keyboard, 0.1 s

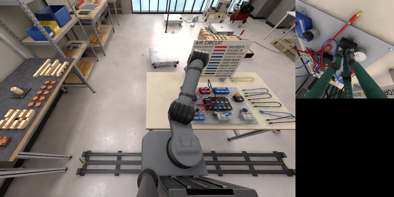R 434 780 545, 38 91 -16, -82 41 39, 15. Base. Head 0 57. Camera 841, 0 84 54, 100 0 0

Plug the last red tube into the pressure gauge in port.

> d1 r2 w1 z10
